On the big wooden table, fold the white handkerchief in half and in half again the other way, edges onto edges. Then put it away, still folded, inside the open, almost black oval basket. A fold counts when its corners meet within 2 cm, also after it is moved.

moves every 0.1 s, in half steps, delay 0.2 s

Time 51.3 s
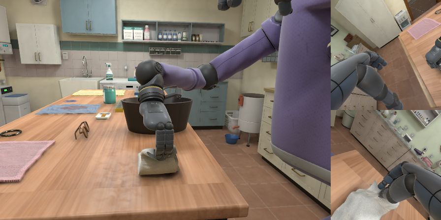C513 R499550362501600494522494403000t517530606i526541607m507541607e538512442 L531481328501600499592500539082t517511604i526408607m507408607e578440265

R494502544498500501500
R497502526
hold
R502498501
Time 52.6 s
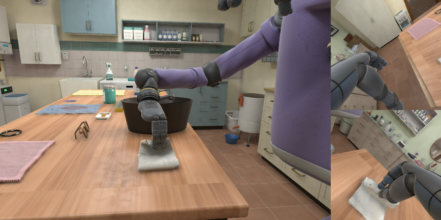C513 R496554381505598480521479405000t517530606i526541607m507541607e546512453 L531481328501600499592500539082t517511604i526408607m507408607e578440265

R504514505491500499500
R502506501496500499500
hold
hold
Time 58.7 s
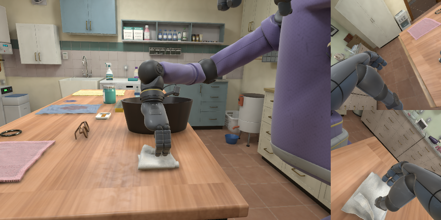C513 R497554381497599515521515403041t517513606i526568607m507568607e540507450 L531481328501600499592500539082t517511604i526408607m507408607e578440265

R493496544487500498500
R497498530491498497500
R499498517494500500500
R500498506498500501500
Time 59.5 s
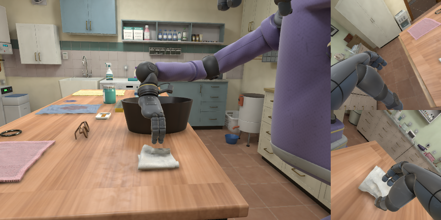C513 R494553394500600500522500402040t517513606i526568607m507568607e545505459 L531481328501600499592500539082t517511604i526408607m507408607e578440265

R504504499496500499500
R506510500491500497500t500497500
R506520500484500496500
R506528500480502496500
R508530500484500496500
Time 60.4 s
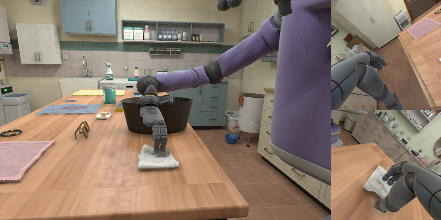C513 R495561393503599486521486403047t517509606i526571607m507571607e548509458 L531481328501600499592500539082t517511604i526408607m507408607e578440265

hold
hold
R503496495t500506500i500495500m500495500
R502498493
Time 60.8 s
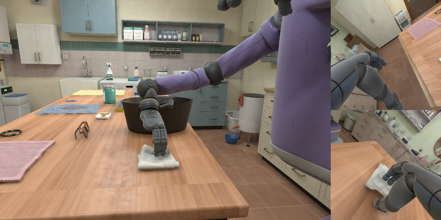C513 R496563393503599486521486403047t517509606i526571607m507571607e548510457 L531481328501600499592500539082t517511604i526408607m507408607e578440265

R503498491i500495500m500495500
R504496493t500504500i500494500m500494500
R504496493t500504500i500494500m500494500
R504498493t500504500i500494500m500494500
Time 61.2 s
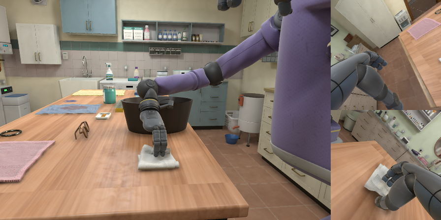C513 R496563392503599486521486403036t517514606i526566607m507566607e548511457 L531481328501600499592500539082t517511604i526408607m507408607e578440265

Rt500504500i500494500m500494500
Rt500504500i500494500m500494500
Rt500505500i500494500m500494500
R502496499t500505500i500494500m500494500
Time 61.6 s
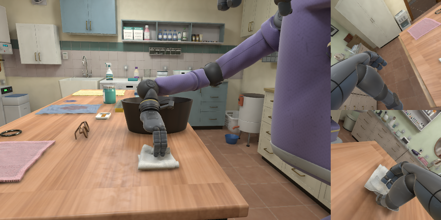C513 R496563391503599486521486403024t517519606i526558607m507558607e548511456 L531481328501600499592500539082t517511604i526408607m507408607e578440265

Rt500505500i500494500m500494500
Rt500505500i500494500m500494500
Rt500505500i500494500m500494500
Rt500506500i500494500m500494500
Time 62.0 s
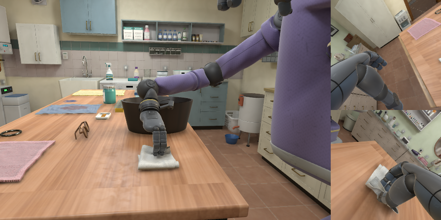C513 R496563391503599486521486403013t517524606i526552607m507552607e548511456 L531481328501600499592500539082t517511604i526408607m507408607e578440265

Rt500506500i500494500m500494500
Rt500506500i500494500m500494500
Rt500506500
Rt500507499i500497499m500497499
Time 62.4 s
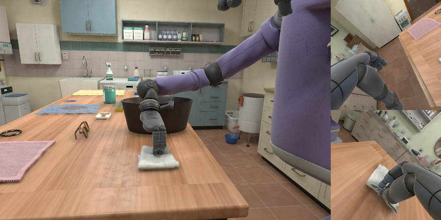C513 R496563391503599486521486403000t517530606i526544607m507544607e548511456 L531481328501600499592500539082t517511604i526408607m507408607e578440265

Rt500510497i500494497m500495498
Rt502521492i500486492m500491495
Rt503530485i500480487m500487493
Rt504532483i500479485m500487492
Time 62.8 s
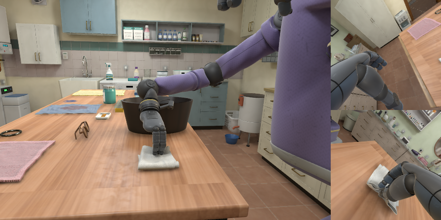C513 R496563391503599486521486403000t517531607i526543608m507543608e548511456 L531481328501600499592500539082t517511604i526408607m507408607e578440265

hold
Rt504531484i500479486
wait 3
R504494499
R503488497
R504480493502500501500
R505470484504500501500
R508464477504500501500
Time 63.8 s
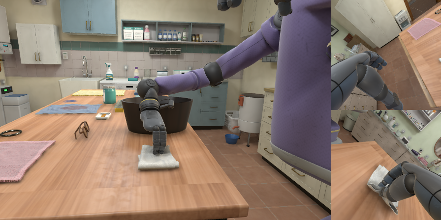C513 R496563391503599486521486403000t517533606i526542607m507542607e548511457 L531481328501600499592500539082t517511604i526408607m507408607e578440265

R509464468
R510472465
R507488469496500499500
R506506479487500498500
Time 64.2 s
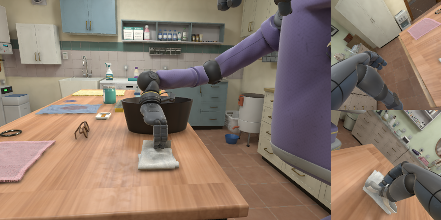C513 R497556386502599489521489403000t517533606i526542607m507542607e546509456 L531481328501600499592500539082t517511604i526408607m507408607e578440265

R503520495480500496500
R500526508475500495500
R501524510480500496500
R500516508487500498500
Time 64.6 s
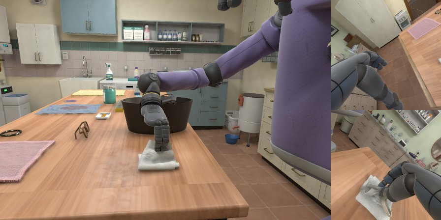C513 R498557382504598481521480404000t517533606i526542607m507542607e547512454 L531481328501600499592500539082t517511604i526408607m507408607e578440265

R503506503494500500500
hold
hold
R502498499500500500500
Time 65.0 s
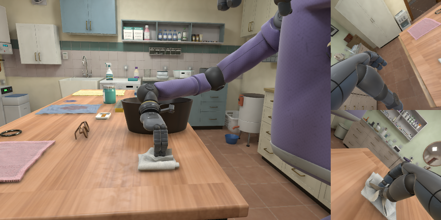C513 R497561383507595470520469407000t517533606i526542607m507542607e549515453 L531481328501600499592500539082t517511604i526408607m507408607e578440265

hold
R502496499
hold
hold
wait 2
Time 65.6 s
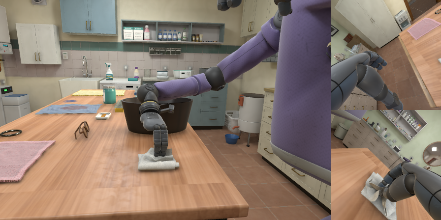C513 R497561383507595470520469407000t517533606i526542607m507542607e549515453 L531481328501600499592500539082t517511604i526408607m507408607e578440265

hold
hold
hold
hold
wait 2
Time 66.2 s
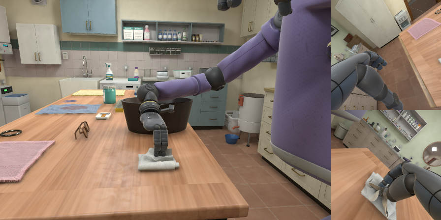C513 R497561383507595470520469407000t517533606i526542607m507542607e549515453 L531481328501600499592500539082t517511604i526408607m507408607e578440265

hold
hold
hold
hold
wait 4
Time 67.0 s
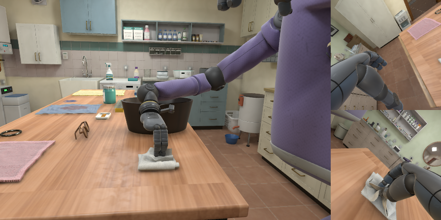C513 R497561383507595470520469407000t517533606i526542607m507542607e549515453 L531481328501600499592500539082t517511604i526408607m507408607e578440265

hold
R503490497502500501500
R504480493509500501500
R506466486516500504500
R508454477520500504500e476472505
R508448470525500505500
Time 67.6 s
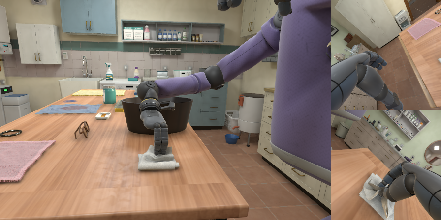C513 R497559383506596474521473406000t517533606i526542607m507542607e548514454 L531481328501600499592500539082t517511604i526408607m507408607e578440265

R508446466525500505500
R511448461520500504500
R514456456516500504500
R514478450513500502500
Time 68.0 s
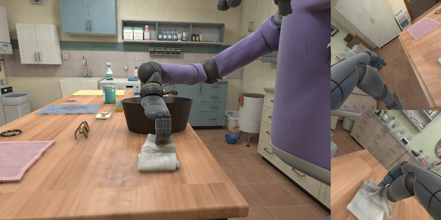C513 R499548377502600491522491403000t517533606i526542607m507542607e543508454 L531481328501600499592500539082t517511604i526408607m507408607e578440265

R513500448509500501500
R511520455
R510532465
R510528478
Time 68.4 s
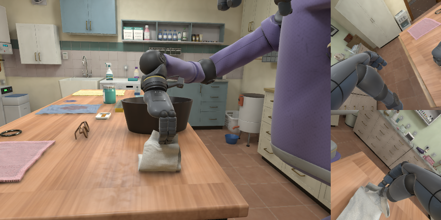C513 R501546367500600500522500402000t517533606i526542607m507542607e538508447 L531481328501600499592500539082t517511604i526408607m507408607e578440265

R506516486
R502506493
R503500497
hold
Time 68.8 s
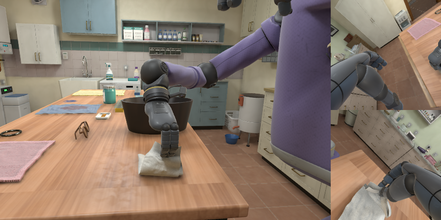C513 R502551363500600500522500402000t517533606i526542607m507542607e538511443 L531481328501600499592500539082t517511604i526408607m507408607e578440265

hold
hold
hold
hold
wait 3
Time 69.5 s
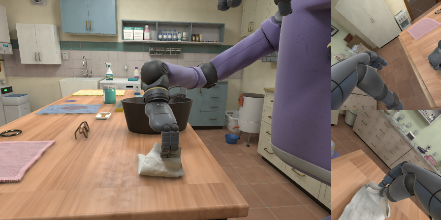C513 R502551363500600500522500402000t517533606i526542607m507542607e538512443 L531481328501600499592500539082t517511604i526408607m507408607e578440265

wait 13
R500498508
R499498517496500499500
R495498531491500499500
R492502542489500499500
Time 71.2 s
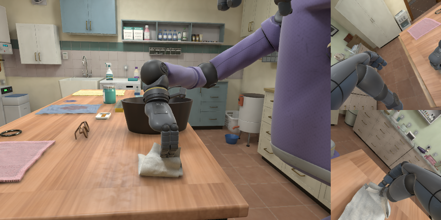C513 R502551364500600499522499402000t517533606i526542607m507542607e538511443 L531481328501600499592500539082t517511604i526408607m507408607e578440265

R492508549487500498500
R492514549484500496500
R491520547482500497500
R492526542480500496500
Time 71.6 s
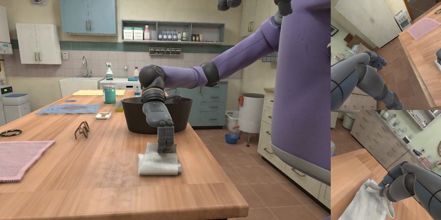C513 R500553371502600491522491403000t517533606i526542607m507542607e542511450 L531481328501600499592500539082t517511604i526408607m507408607e578440265

R495526533482500495500
R497522526484500496500
R500516519487500498500
R500512513491500499500
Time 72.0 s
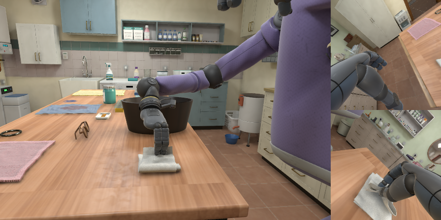C513 R498558380505597477521477405000t517533606i526542607m507542607e547513453 L531481328501600499592500539082t517511604i526408607m507408607e578440265

R502506506496500499500
R502500501
hold
hold
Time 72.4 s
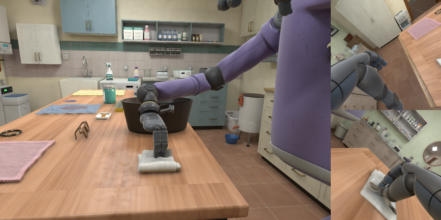C513 R497561383507595470520469407000t517533606i526542607m507542607e548515453 L531481328501600499592500539082t517511604i526408607m507408607e578440265

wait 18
R501498504
R500498506
R500498508
R502496508
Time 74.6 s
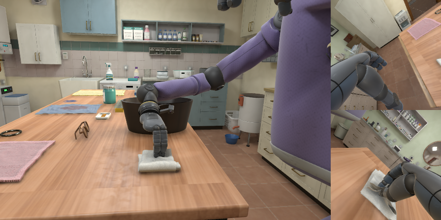C513 R497561383507595470520469407000t517533606i526542607m507542607e548515453 L531481328501600499592500539082t517511604i526408607m507408607e578440265

R502496506
hold
hold
hold
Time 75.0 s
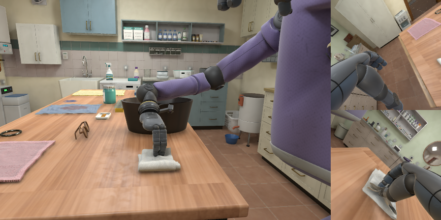C513 R496561385507595470520469407000t517533606i526542607m507542607e549514454 L531481328501600499592500539082t517511604i526408607m507408607e578440265

R504498499
hold
Rm500488493
Rt502519491i500490492m500497497
Rt500497499i500511500m500509500
Rt500483500i500525501m500520500
Rt500478500i500521500m500522500
Rt500483500i500516499
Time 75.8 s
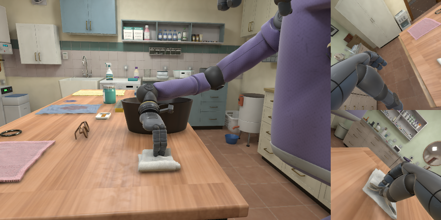C513 R497562385507595470520469407000t517534606i526543607m507543607e549514454 L531481328501600499592500539082t517511604i526408607m507408607e578440265

Rt500493500i500506499
hold
hold
hold
